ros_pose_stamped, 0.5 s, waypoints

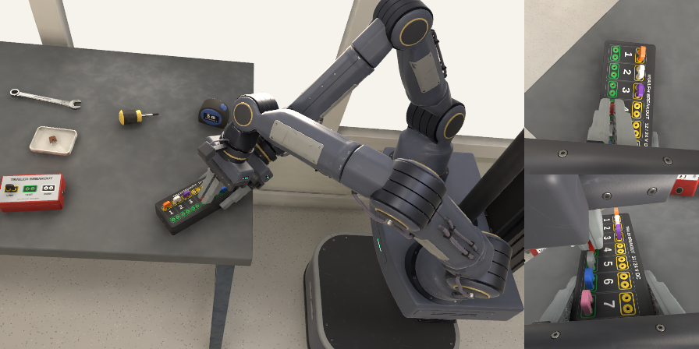R 595 28 19, 71 55 -43, 61 -79 0, 70. L 614 67 59, 37 27 -89, 61 -79 1, 4. Camera 599 616 914, -10 -58 -81, -99 0 12
right_pose: {position: {x: 0.5953, y: 0.0284, z: 0.0193}, orientation: {x: -0.801, y: -0.274, z: -0.504, w: 0.171}}
right_gripper: {position: 0.0699}
left_pose: {position: {x: 0.6137, y: 0.0675, z: 0.0588}, orientation: {x: -0.919, y: -0.316, z: -0.225, w: 0.072}}
left_gripper: {position: 0.0042}

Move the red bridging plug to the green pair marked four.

right_pose: {position: {x: 0.5953, y: 0.0283, z: 0.0137}, orientation: {x: -0.800, y: -0.273, z: -0.506, w: 0.172}}
right_gripper: {position: 0.0600}
left_pose: {position: {x: 0.6139, y: 0.0672, z: 0.0519}, orientation: {x: -0.920, y: -0.315, z: -0.221, w: 0.073}}
left_gripper: {position: 0.0002}
